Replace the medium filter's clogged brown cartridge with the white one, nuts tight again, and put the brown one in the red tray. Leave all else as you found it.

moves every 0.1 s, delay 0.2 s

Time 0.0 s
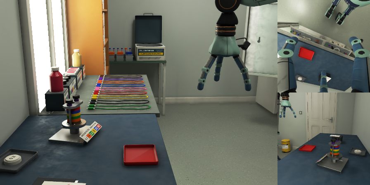C516 R565558483500600499494499400142t500418647i571541647m429541647e649486460

hold
B502499500
B506495502
B512489504
B519483505
B524479506
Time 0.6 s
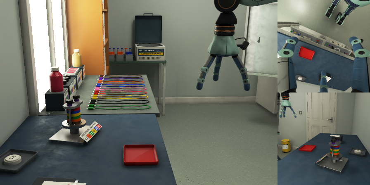C516 R564558484500600500494500400142t500418647i571541647m429541647e648486460

B529475508
B534471510
B537468511
B539467511
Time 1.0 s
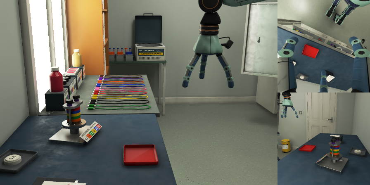C516 R552558492500600500496500400142t500418647i571541647m429541647e638486470

B541465511
B542464511
B541465511
B540466512
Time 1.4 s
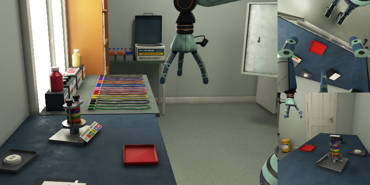C516 R534558505500600499500499400142t500418647i571541647m429541647e622486485

B538468511
B534471510
B531473509
B526478507
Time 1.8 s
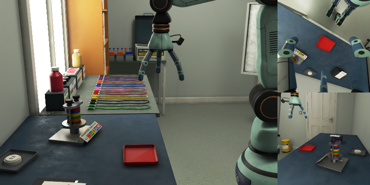C516 R516558517500600499503499400142t500418647i571541647m429541647e604486500

B521482505
B515487504
B508492503
hold
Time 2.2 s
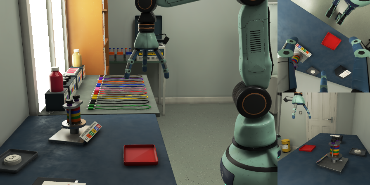C516 R505558524500600499505499400142t500418647i571541647m429541647e592486510

hold
hold
hold
hold
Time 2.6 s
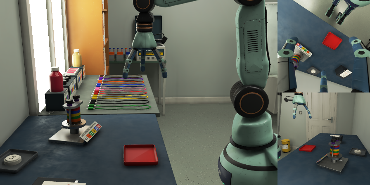C516 R504558525500600499505499400142t500418647i571541647m429541647e590486512

hold
hold
R497501499500502501500t500508500i493496500m507496500
R491503497500505502500t500512500i490494500m510494500
R477507493499513504500t500511500i490494500m510494500
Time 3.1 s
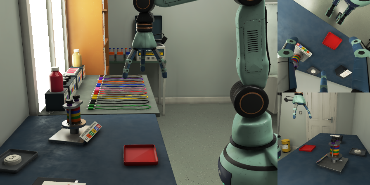C516 R504558525500600499505499400142t500418647i571541647m429541647e590486512

R464511489498522506500t500509499i491495499m509495499
R456514486497526507500t500506500i491495500m509495500
R453515485496528508500t500505500i490495500m510495500
R451516484495529509500t500505500i490494500m510494500
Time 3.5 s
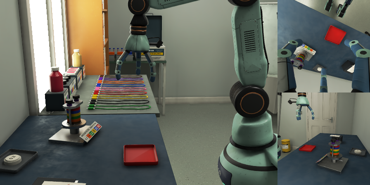C516 R495561522494600499486498401121t500431647i559534647m441534647e584486513

R451516484494529509500t500507500i490494500m510494500
R451515484493529509500t500508500i490494500m510494500
R451515484492529509500t500508500i496498500m504498500
R451516485491529509500t500508500i496498500m504498500
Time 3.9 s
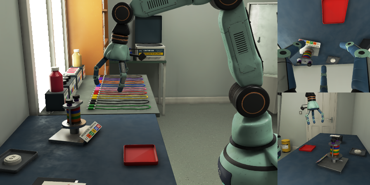C516 R473568516482598497446488416098t500438647i548527647m452527647e570490514

R452517485490528509500t500508500
R453518485490527509500t500498500
R453519485489527508500t500502500i492495499m508495499
R453520485487527508500i499499500m501499500
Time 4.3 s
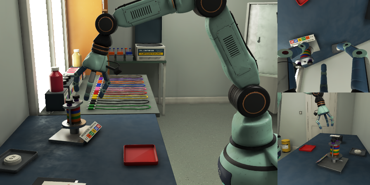C516 R451575510469595496419471449083t500448647i542524647m458524647e556496513

R453522485486527508500t500507499i495497499m505497499
R454523486486526508500t500504500i503502500m497502500
R454524486486525508500t500503500
R454524485484525508500
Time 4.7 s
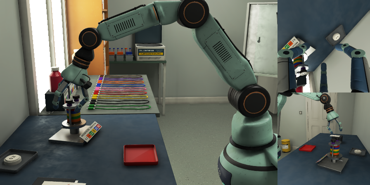C516 R431584503457590495410457492076t500450647i538522646m462522646e542505511

R455524485483525508500
R455524486483524508500
R455524486482524508500
R455524486482523507500
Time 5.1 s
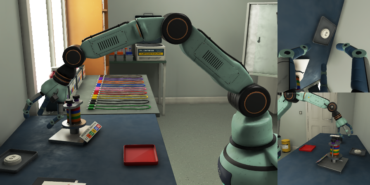C516 R410594497446584493420451536077t500453647i540523646m460523646e528518509

R456524486481521507500
R467523490484517506500
R477522493488513505500
R487518496
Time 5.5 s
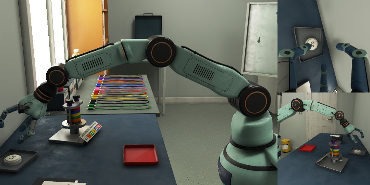C516 R391605491436576492443459572077t500453647i540524646m460523646e516538506

R495513498498502502500
R499507500
R500503500
hold
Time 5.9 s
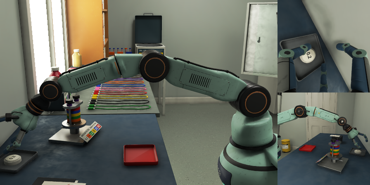C516 R384613490431572492454465582077t500453647i540524646m460523646e512548504

hold
R500500500
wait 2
R502504499500500499500
R505508498500499498500
R505512498501499497500
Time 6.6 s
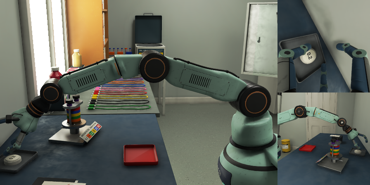C516 R384613490431572492455465582077t500453647i540524646m460523646e512548504

R504515498501499496500
R503517498
R501515500500500499500
R500511500
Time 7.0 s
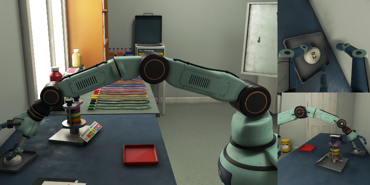C516 R386619489434575492452467581077t500453647i540524646m460523646e511549504

R499508500
R500505500
hold
R500502501
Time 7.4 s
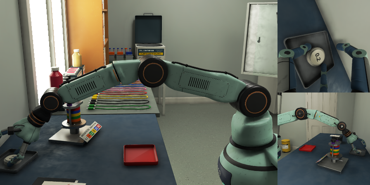C516 R386624488435576492452467581077t500453647i540524646m460523646e510552504

Rt500499500
R500502500
hold
Rt500506500i495497500m505497500
Rt500512500i490494500m510494500
Ri490494500m510494500
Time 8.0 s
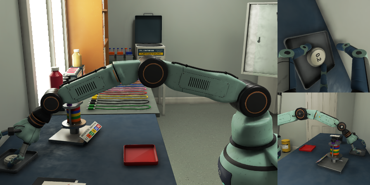C516 R386624488435575492452468581077t500454646i540523646m460523646e510552504

Ri494496500m506496500
Rt500501499i498499499m503497499
Rt500504498i496498498m507493497
Rt500507498i493496498m510492497
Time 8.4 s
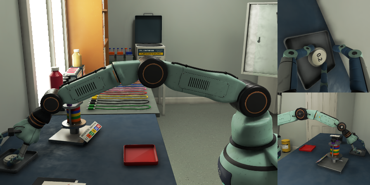C516 R386625489435576492452467581060t500462647i531518646m466521647e510552504

R500498500
R500496500t500511498i494496499m510491498
R500491500t500511498i496497499m509489498
R501484501
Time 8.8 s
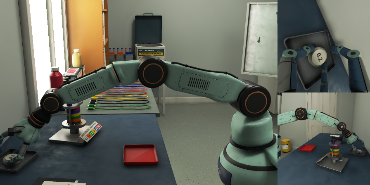C516 R386624489435575492452467581054t500462646i525515645m469521646e510552504

R507477503500500498500m508487497
R517476506501501496500
R532482510501501494500
R545491515501501493500
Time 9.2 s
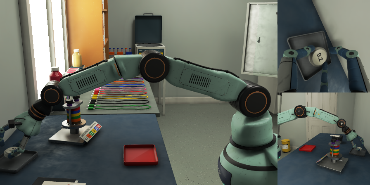C516 R389617489436577492451468581051t500464646i522512644m469522647e512548504

R551499518501502493500
R552504518501502493500
R550509517500502492500
R543513515500502493500t500509498m508486496
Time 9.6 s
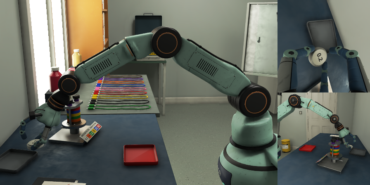C516 R408613496443582495451471582051t500463646i522512644m468522647e522528507

R529521510501501495500
R514526505501500497500
R506522502
R503514501
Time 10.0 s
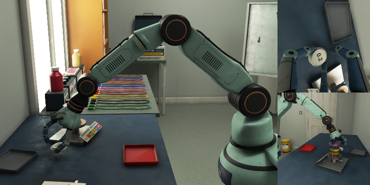C516 R424620501449586496450474583051t500463647i522512644m468521647e529518509

R502508500
hold
hold
hold
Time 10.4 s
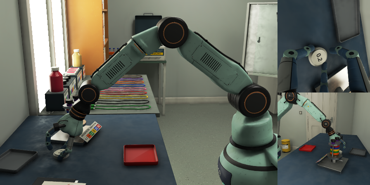C516 R426626501450587496450475583051t500463647i522512644m468521646e527520509

Rt500505499m504494499
R500499500t500501500m500500501
R500498500t500498500i502501500m498501500
R500496500t500496500i504502500m497501500
R500491500t500493499i512507501m494502499
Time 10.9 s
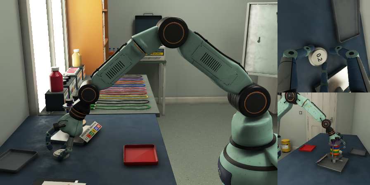C516 R426626501450587496450475583053t500462647i522512644m467522647e527520509

R500488500t500494500i512507502
R500490500t500497500i510506502m498500500
R500495500i506504502m500498500
Rt500501500m501498500
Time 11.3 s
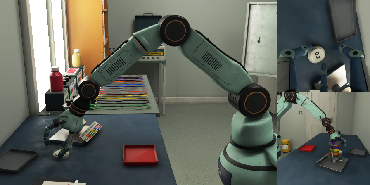C516 R426622501450587496450475583069t500456646i533518645m461524647e529518509

Ri502502501
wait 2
R500498500
R500494500e500494500
R500487500e500488500
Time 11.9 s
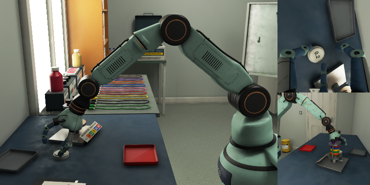C516 R426621501450587496450475583071t500456647i537522647m462522647e529518509

R499482500e500483500
R499477500e501479500
R499474500e502477500
R500476500e501478500
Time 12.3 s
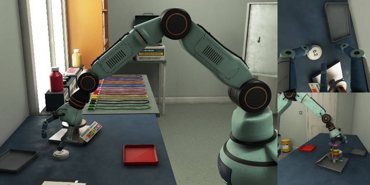C516 R425614501450587496450475583071t500456647i537522647m462522647e529513509

R500480500e500480500
R499479500e500479500
R499481500e499479500
R500480500e498478500
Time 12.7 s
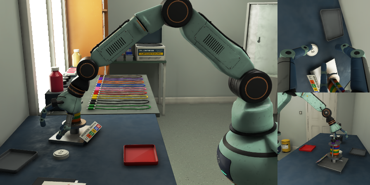C516 R425604501450587496450475583071t500456647i537522647m462522647e530503509

R500479500e498476500
R499477500e498475500
R498477500500500501500e498475500
R499481500e497476500
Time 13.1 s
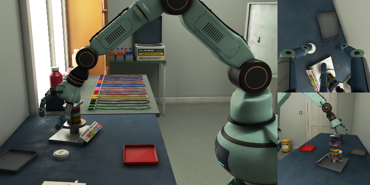C516 R425594501450587496450475583071t500456647i537522647m462522647e529493509

R500482500e496476500
R500482500e495475500
R501485500e493475499
R501491500500500499500e492478499
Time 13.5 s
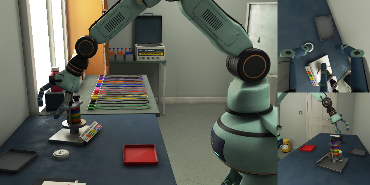C516 R425586501449586496450474583071t500456647i537522647m462522647e528482509

R502499500e494488499
R503503500500500499500
hold
hold
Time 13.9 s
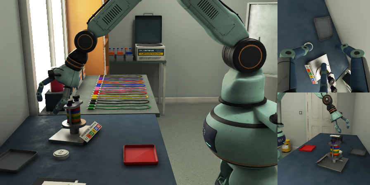C516 R425583501450587496450475583071t500456647i537522647m462522647e525473509

hold
R497499500500501500500t500501500i499499500m501499500
R498499503498504499500t500511500i496497500m509494500
R500497507495508497500
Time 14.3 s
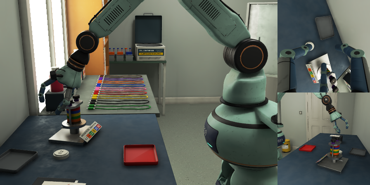C516 R426582501450587496450475583071t500456647i537522647m462522647e525474509

R500495516491518493500t500505500i495497500m504498500
R500495525487529490500t500503500i495497500m504498500
R499494528486534489500t500501500i498499500m501500500
R499494528487535488500t500505499i495497499m506497499
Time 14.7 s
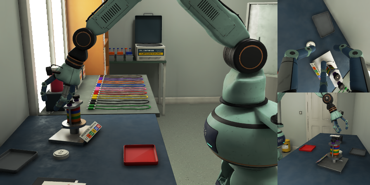C516 R426581506456590497467487594056t500465647i533519647m469518647e525474510

R500495528488536488500t500501500i499499500m501500500
R500495529490536489500i498499500m501500500
R499494529491537489500
R499494528492537489500
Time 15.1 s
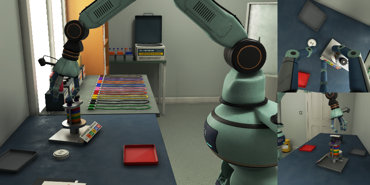C516 R427579518471596498520508598049t500468646i529517647m472516646e522477516

R499495528494537489500
R499495528496537490500
R499496527498535490500
R500496524499532491500
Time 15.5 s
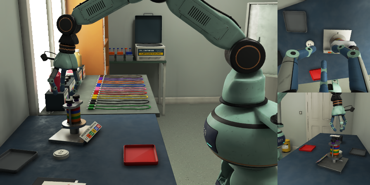C516 R427577531487599498571511570050t500467647i529516647m472517647e517483521

R500497518500525493500
R500498512500516496500
R500499506500509498500
R500499502500504499500
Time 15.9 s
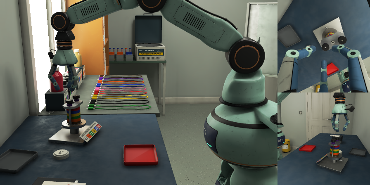C516 R427576541498600500594502534050t500467647i529516647m472517646e512491526

R499499501
hold
R500500500
hold
